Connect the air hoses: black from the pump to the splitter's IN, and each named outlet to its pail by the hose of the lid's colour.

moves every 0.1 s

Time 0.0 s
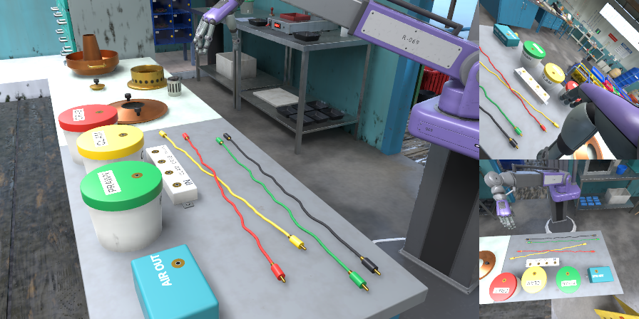C529 R488558526500600500420500439093t515490622i521603619m504605623r487605619l472601598e530516541

R501499500
R501497500
R501492500e500492500
R500484500e500484500
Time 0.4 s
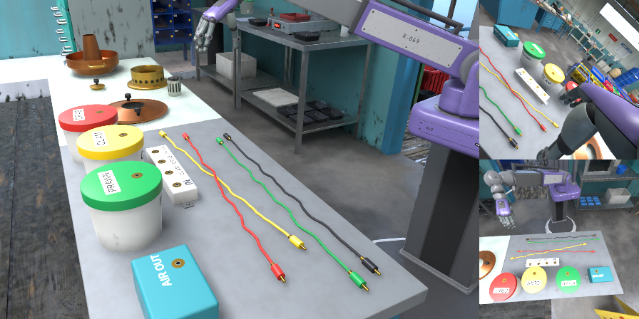C529 R488556526500600500420500439093t515490622i521603619m504605623r487605619l472601598e531515541

R500476500e499477499
R501471500e500472500
R501470499e500472500
R501475499e500476500
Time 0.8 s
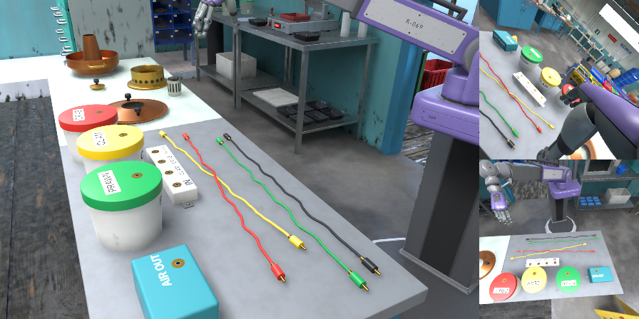C529 R488545526500600500420500440093t515490622i521603619m504605623r487605619l472601598e530505541

R501476500e500477500
R501477500e500477500
R501476500e500477500
R501477500e500478500
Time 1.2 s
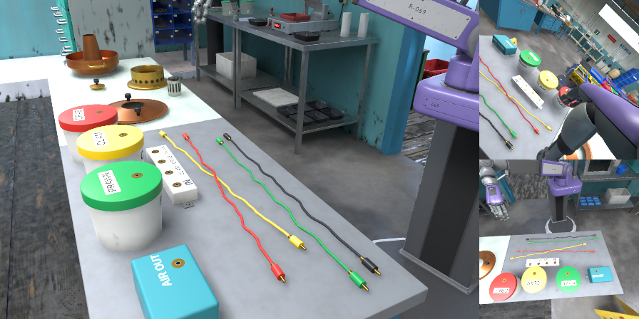C529 R488536526500600500420500439093t515490622i521603619m504605623r487605619l472601598e530496541

R501478500e500479500
R500479500e500479500
R500481499e499482500
R501488499e500488500
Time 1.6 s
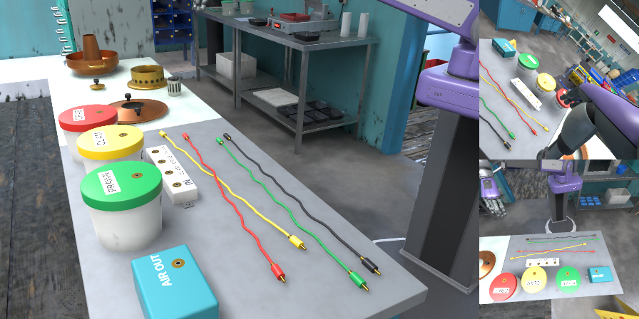C529 R487529526500600500420500439093t515490622i521603619m504605623r487605619l472601598e530488541

hold
R501499500
hold
hold
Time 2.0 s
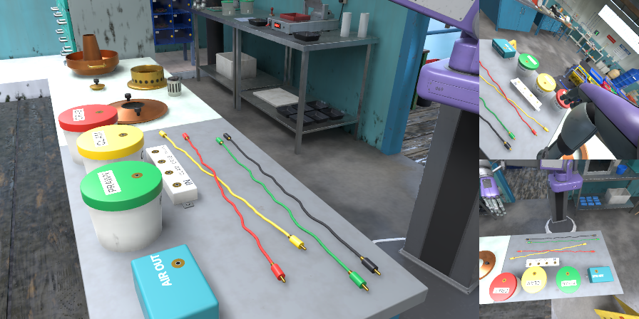C529 R488529526500600500420500439093t515490622i521603619m504605623r487605619l472601598e531487541

hold
hold
B507504500
B520510500
B534517500
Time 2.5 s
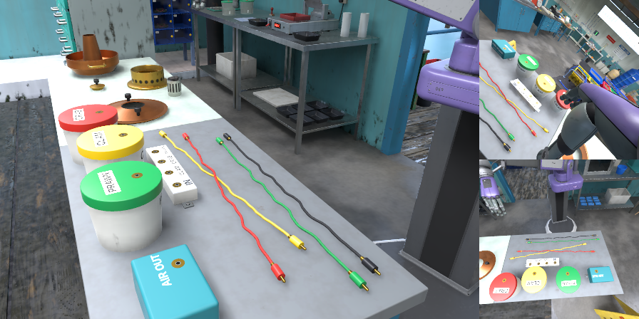C529 R487528524500600500420500439093t515490622i521603619m504605623r487605619l472601598e529486537

B544523500
B550527500
B553528500
B550526500
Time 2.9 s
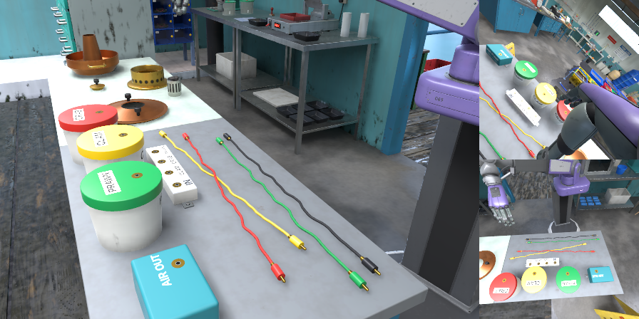C529 R476529502500600500420500439093t515490622i521603619m504605623r487605619l472601598e519486517

B543522500
B532516500
B519510500
hold
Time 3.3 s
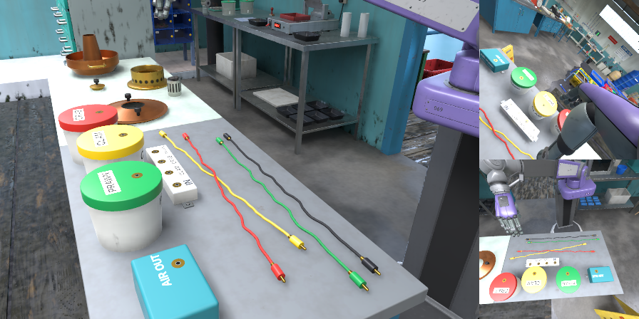C529 R470529488500600500420501439093t515490622i521603619m504605623r487605619l472601598e513486503

hold
hold
hold
hold
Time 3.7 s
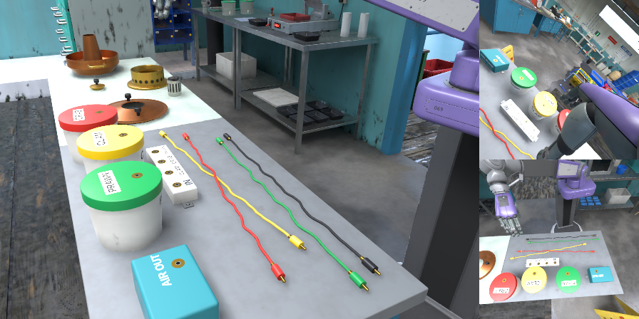C529 R470529488500600500420500439093t515490622i521603619m504605623r487605619l472602598e512486502

hold
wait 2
Ri499500500m500496501r500499500
Ri497500500m500479500r500485503l500495503
Ri496500500m501449487r500456498l502473507
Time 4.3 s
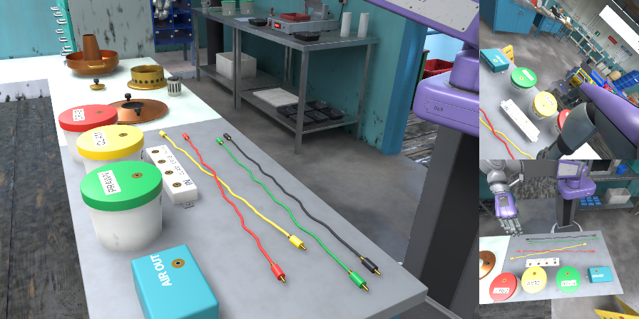C529 R469529488500600500420500439093t515490622i520603619m504598624r487602620l472601599e512486502

Ri496500500m502442471r503435474l506447497
Ri497500500m502458470r504445459l509442476
Rr503471466l507461470
Rm501494492r502491480l504484477
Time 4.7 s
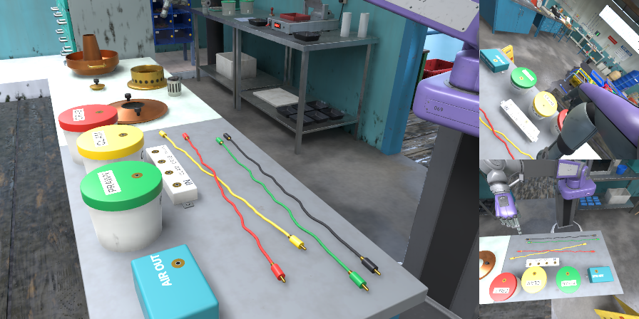C529 R470529488500600500420500439067t515490622i516603619m506540594r491534587l479538584e512486502

Rm500496493r500498493l502495491
R501500500t500501500i500499500m500497494r500499495l502497493
R500504504501500501500t500505500i500496501r500500497l502498495
R498509509503501502500t500508500i500493502
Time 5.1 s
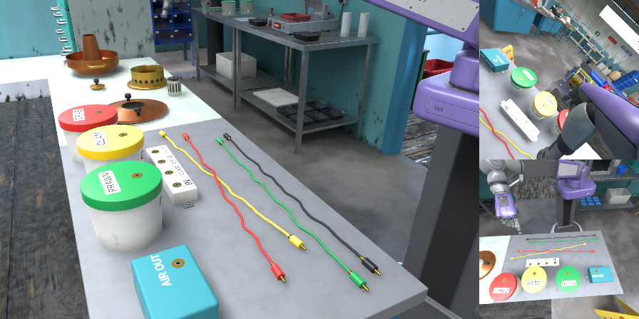C529 R469529489500600500420500439062t515492622i516602619m506536587r491531579l481532572e513487503

R497522516507502504500t500510500i500491503
R496535521510503506500t500511500
R496546523512504507500t500511500i499494501
R496550523513504507500t500511500i499494501
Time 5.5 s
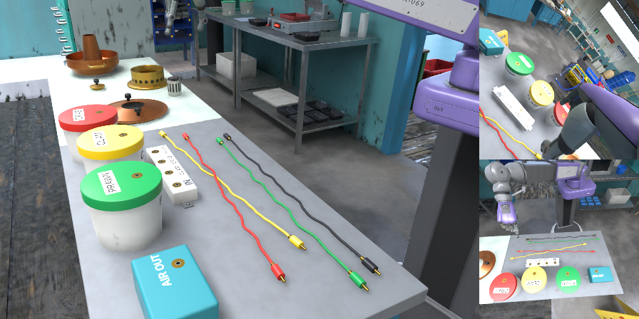C529 R467541496494599512418502442045t515505622i516592622m506536587r491532578l481532571e515497504

R497552522513504508500t500509500i500492501
R497552522513504508500t500507500i500492501
R496553521513504508500t500505500i500491501
R496553520513504508500t500504500i500491500
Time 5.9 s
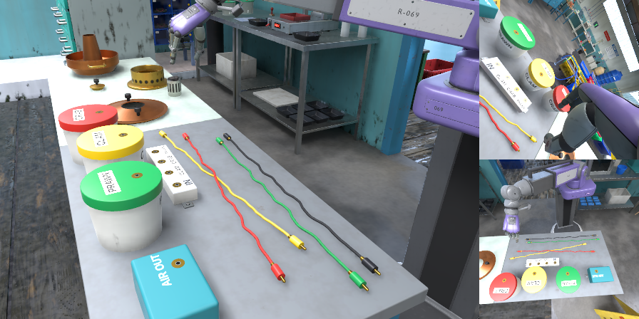C529 R466559504486595526415503447032t515513622i515584623m506536587r491532578l481532571e519516503

R496553520513504508500t500504500i500490500
R497553520514504508500t500505500i500490500
R496554520514504508500t500506500i500495500
R496554519513504508500t500506500i500496500
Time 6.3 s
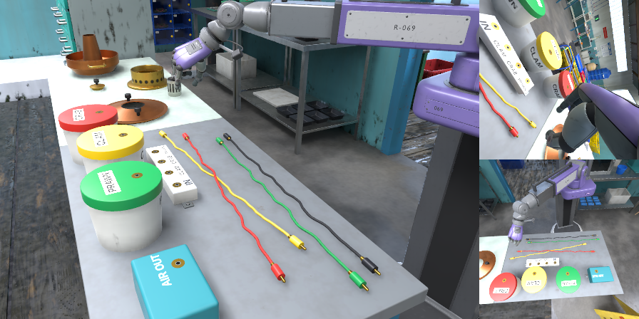C529 R463582514478586545412503452019t515520622i515572623m506536587r491532578l481532571e522536501

R496555519513504508500t500506500i500497500
R496554518513504508500t501503499i501490499m500500499r500499499l501500499
R496554517513504508500t500500499i500499500m500501500r500499500l501500500
R496551516512503507500t500502500i500499500m500501500
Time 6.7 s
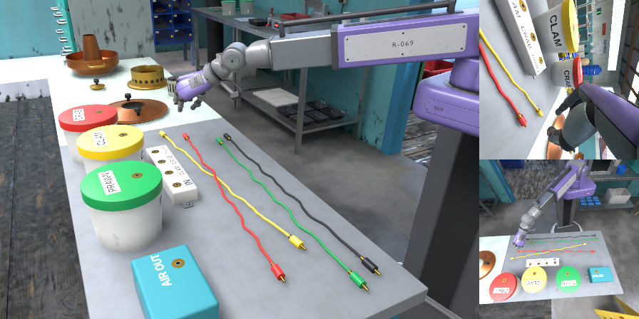C529 R461603522473575560410501457011t516525622i516565623m506536586r491531578l481532570e523558500

R497540512510502506500t499501500i499504500m500500501r500501500
R498528508507502504500
R499514503
Rm500500499
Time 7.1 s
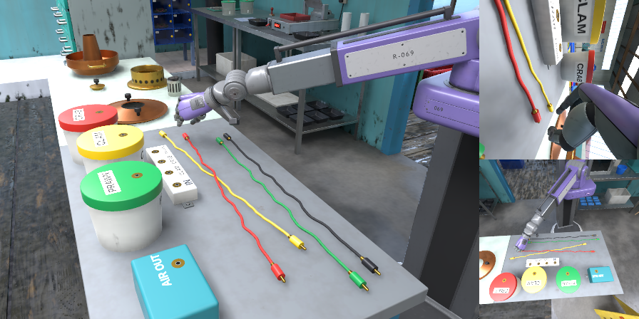C529 R460614526470567568408500460012t515526622i515568623m506537587r491532578l482532571e523571500

R501500500m500500499r500499500
hold
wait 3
R501498500
hold
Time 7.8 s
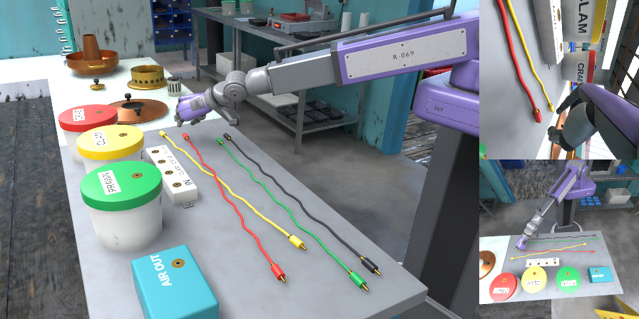C529 R460615526470567568408500460012t515526622i515569623m506537587r492531578l482532571e523571500

hold
hold
R500504500
R499510500
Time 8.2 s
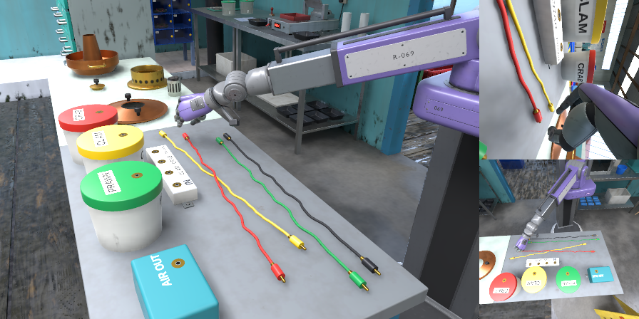C529 R460616526470567568408500460012t515526622i515569623m506537587r492531578l482532571e523571500

R498516500
R498519500
R498519500
R499518500t500501500i500501500
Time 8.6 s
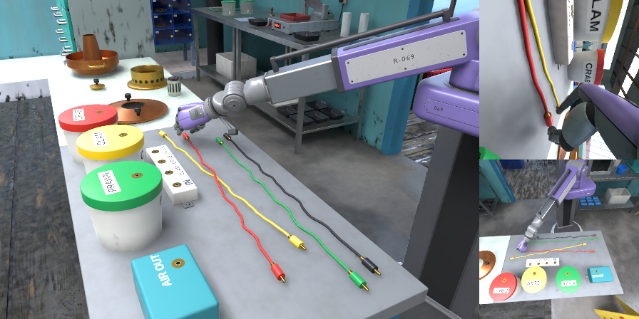C529 R460623526471567568408500460012t515526622i515569623m506537587r492531578l482532571e522578500

R500514500t500504500i500498500
R500510499
Rt500504500
Rt500504501i500497500
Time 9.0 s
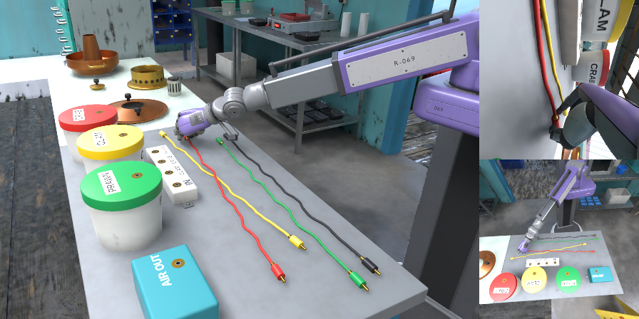C529 R459626526470567568408500460007t513529622i515567623m506537587r492531578l482532571e522581500

R501500500
Rt502505500i501497500
Rt502506500i500496500
Rt502506499i501495499
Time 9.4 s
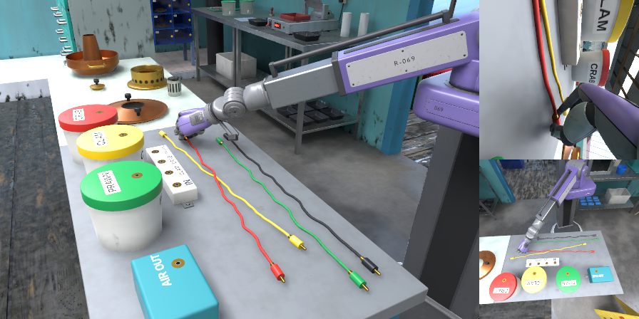C529 R460626526470567568408500460001t513533623i516563622m506537587r492531578l482532571e522581500

Rt502506499i501495499
Rt503507498i501494499r500500499
Rt504519492i503482495m500498497r500499497l501500497
Rt506530485i506470488m500498496r500499496l502499496
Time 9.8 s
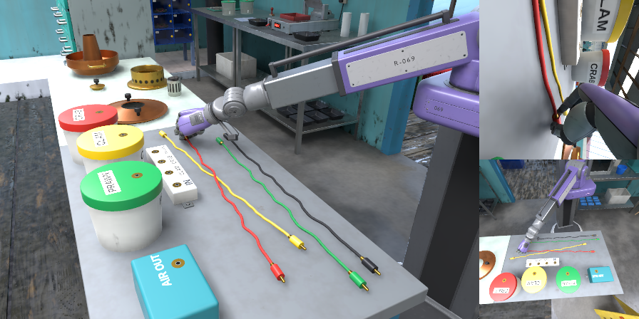C529 R459626526470567568408500460000t513536622i516562622m506536585r492531577l482532569e522581500

Rt506532482i506466485m500498496r500499496
Rt506532483m500498496r500499496l502499496
Rm500498496r500499496l502499496
Rm500499496r500499496l501499496
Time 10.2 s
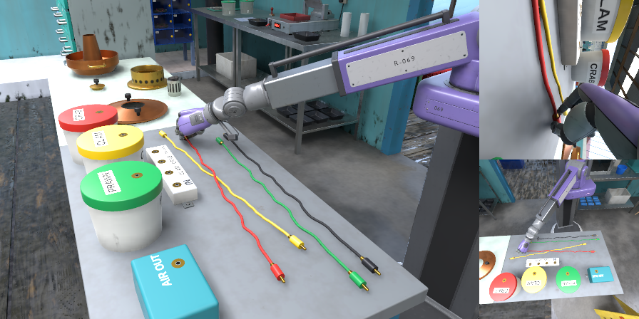C529 R459626526470567568408500460000t513537622i516561622m506533581r492529573l484530564e522581500

R500501500500500500500m501499496r500499496l501499496
Rm501499496r500499496
Rm500499496r500499496l501500498
R500499500499501500500m500499496r500499496l500501498
R499496500497502501500m500499496r500499496
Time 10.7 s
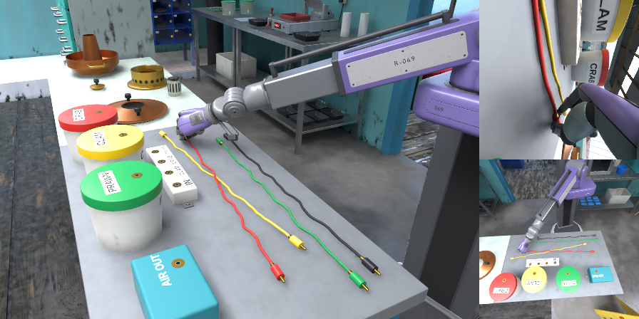C529 R459626526470567568408499460000t513537622i516561622m507532575r492528568l484530559e522581500

R496490499493504502500
R493483499488507503500t505525488i504474490m500500496r500500497l500501498
R490478498485509504500t504516493i502482494r500500497
R487476497484510504500t504514494i502484495m500500497
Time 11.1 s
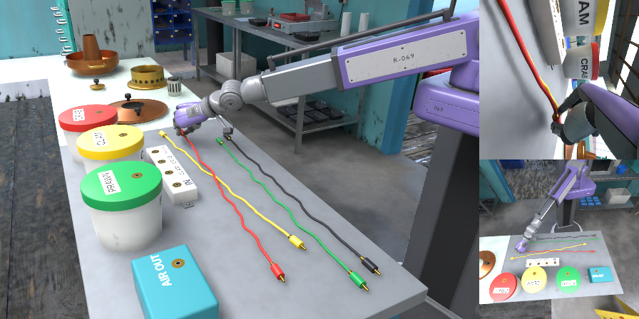C529 R457621525473575561405491469000t513536622i516561622m507532571r492528565l483531557e519576501

R486477497484510505500t504515494r500501498
R486477497483510505500m500500499
R486477497483511505500
R485477497483511505500
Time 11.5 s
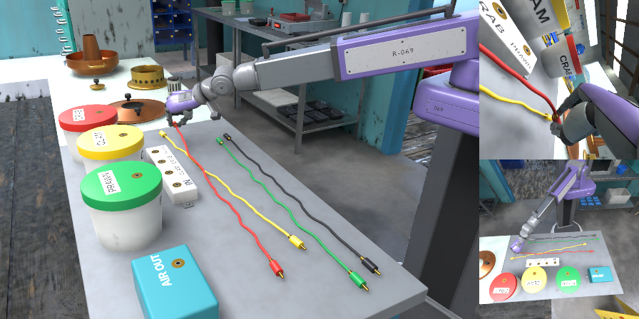C529 R451613524476585546403480485000t514535622i516560622m507532570r492528564l483531556e514568502

R485479497483510505500
R485479497483510505500
R485479497483510505500
R484479496483510505500
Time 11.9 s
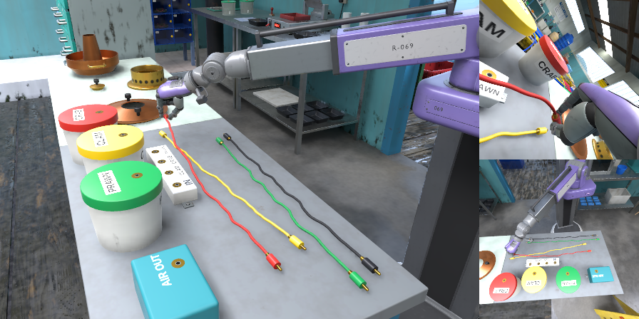C529 R445606522475592529404473504000t514535622i516560622m507532570r492528564l483531556e509561504

R485480496483510505500
R484480496483511505500
R485480496483511505500
R484481496483510504500
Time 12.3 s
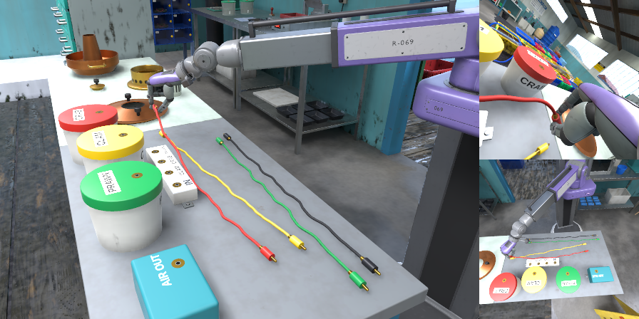C529 R439599520472595511408470525000t514535622i516560622m507532570r492528564l483531556e504555505

R484481496483510505500
R484482496483510505500
R484482495483511505500
R483482495483511505500
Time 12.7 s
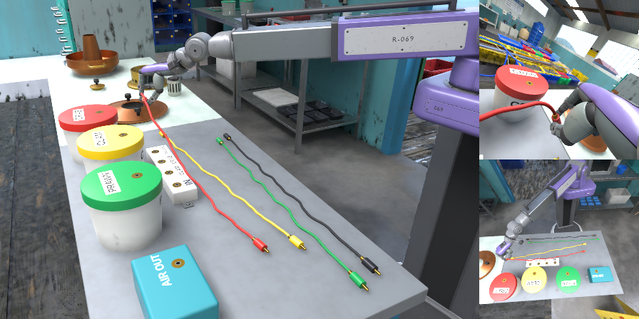C529 R432592518467594493414473544000t513535622i516560622m507532570r492528564l483531556e499550506

R483484495483510505500
R483485495484510505500
R483485494483510505500
R482485493483511505500
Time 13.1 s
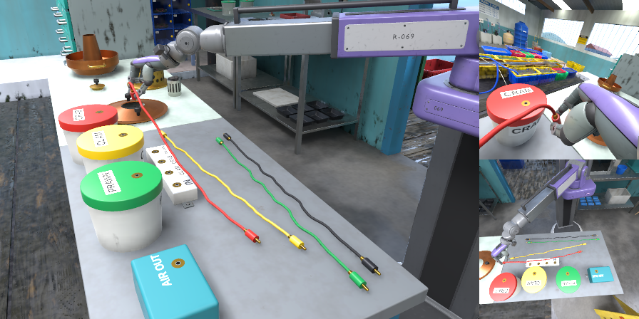C529 R425586515459588478423479561000t513535622i516560622m507532570r492528564l483531556e493547506

R482487493483511505500
R481489492483510504500
R481492491483510504500
R481497491484510505500
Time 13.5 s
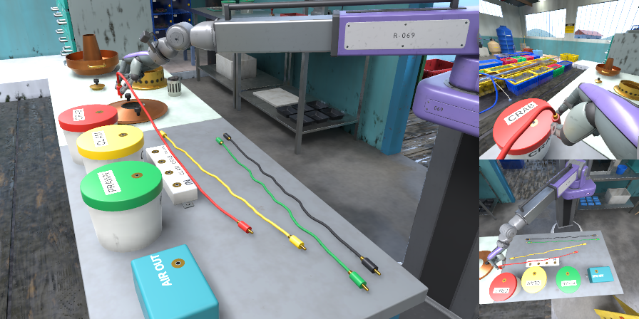C529 R417581512450579465434491574000t513535622i516560622m507532570r492528564l483531556e487545505

R484501492486509504500
R489504494490506503500t504517494i502486496
R495503496494504502500
hold
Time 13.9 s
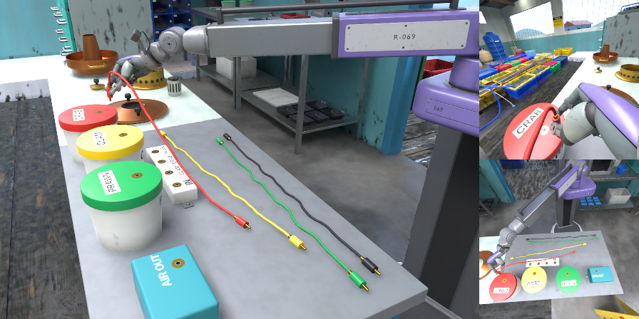C529 R412583509443571459441499581000t513535622i516561622m507532569r492528564l483531556e483547504

R501499499
R501498499
hold
hold
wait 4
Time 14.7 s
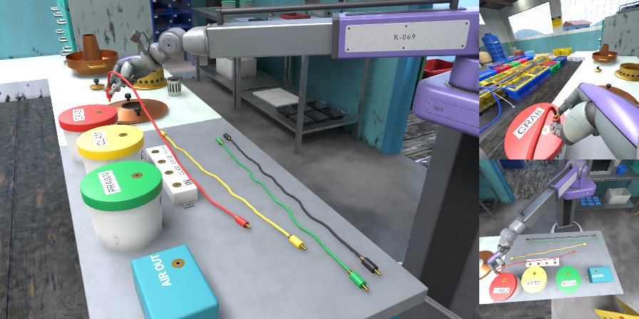C529 R411583509443571459442499581000t513535622i516561622m507532569r492528564l483531556e483547503

R497499496499500498500
R491501492498500495500
R484504487497500492500
R482506486497500492500
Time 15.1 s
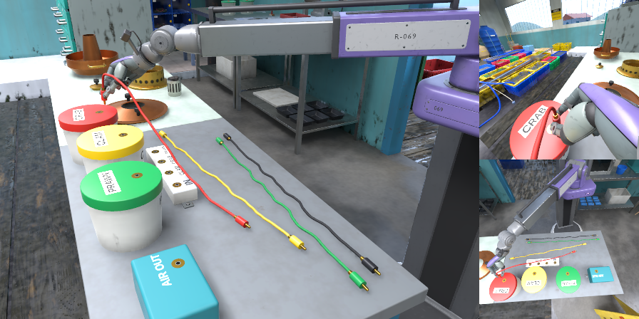C529 R407584505448574457442506581000t513535622i516561622m507532569r492528564l483531556e478546502

R486509489498500494500
R493510494499500496500
R498509498
R500506499
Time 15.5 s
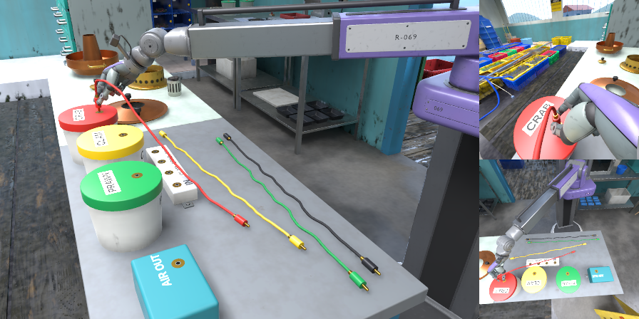C529 R404588503451576456442510581000t513535622i516561622m507532569r492528564l483531556e472547500

R501505499
R501505499
R501505499
R501506499t504519492i503481494
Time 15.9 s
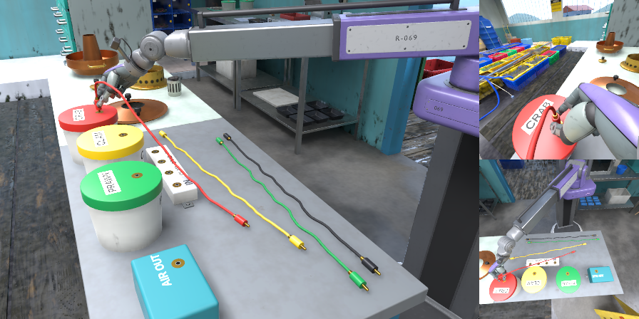C529 R404589503451575456442510581000t514535622i516561622m507532569r492528564l483531556e472549500

R501507498t504523490i503478492
R501507498t504526488i504475491
Rt505529486i505472489
Rt506532483i506469486
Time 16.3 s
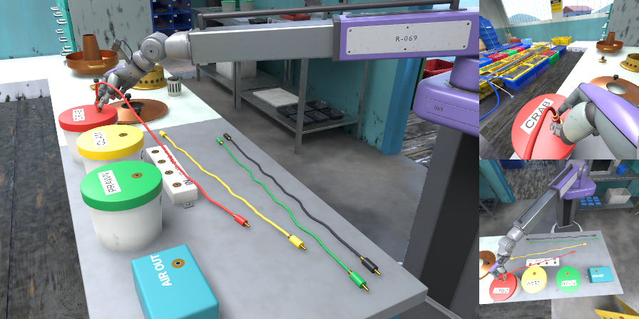C529 R404590503451575456442509581000t514535622i517559622m507532569r492528564l483531556e472550500

Rt506534482i506468486
Rt506533482
hold
R500505498
R500506498
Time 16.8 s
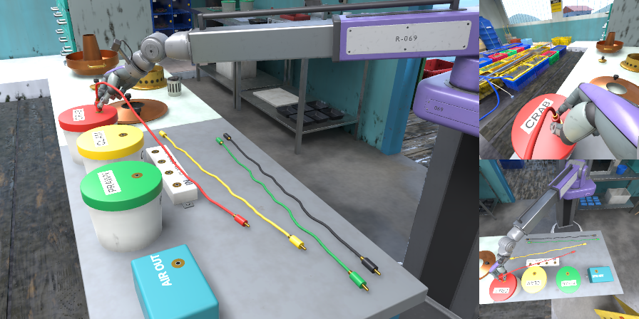C529 R404590503451575456442509581000t514535622i516559622m507532569r492528564l483531556e472550500

R500508498
R501510498
R500512498
R500514497
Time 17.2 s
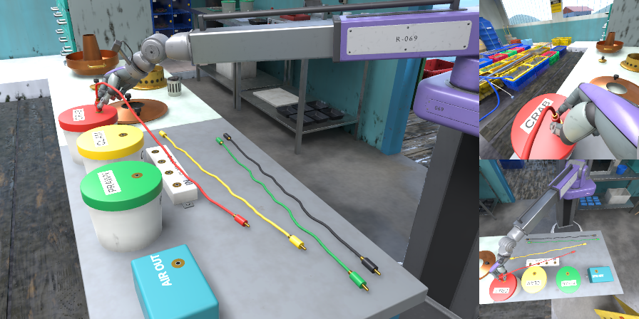C529 R404591503450575456442509581000t515535622i516559622m507532569r492528564l483531556e472551500

R500515497
R500515497
R499515497
hold
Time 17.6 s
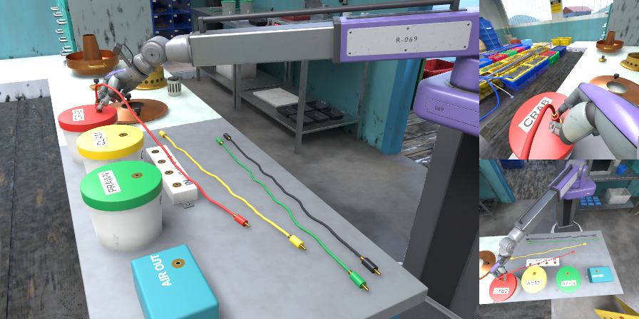C529 R404592503450575456442509581000t517536622i516559622m507532569r492528564l483531556e472552500

hold
hold
R503510497
hold
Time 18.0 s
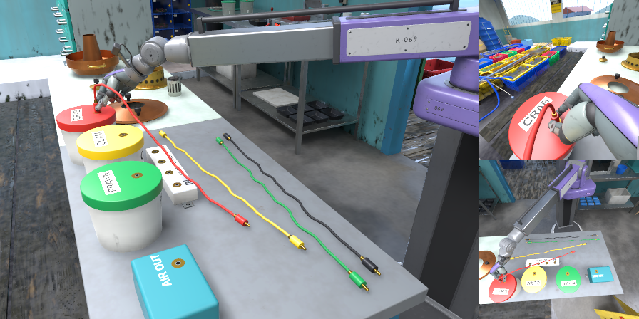C529 R404592503450575456442509581000t518536622i517560622m507532569r492528564l483531556e472552500

hold
R502507498
R502503498t501526488i504475490
R501500499t500509497i501491498
R501498499t500499500i499500500r500500501
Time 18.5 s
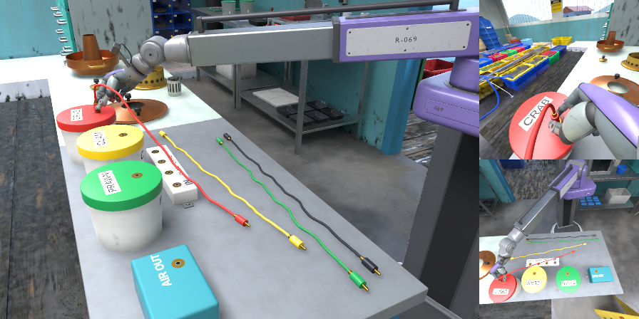C529 R404592503451575456442509581000t518536622i517561622m507532569r492528564l483531556e472552500

R501497500i499500500r500500501
R502497499t501500499r500500499
R502497500t501500499i501500500r500500499
R502497500t500497499i500502500
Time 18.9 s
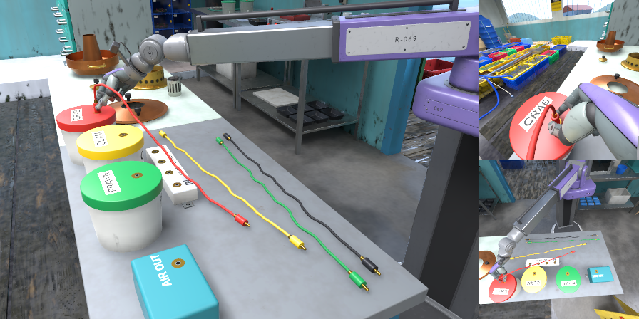C529 R404592503451576456442510581000t518534622i516563622m507532570r492528564l483531556e471551500

R507496504t499493500i499505501m500500504r500500503l500499504
R514494508t498492500i499508500m500501506l500500505
R525487512500496501500i499506500m500502512r499502508l499501509
R535480511500492501500t498498500i500502500m500503508r499501506l500501506
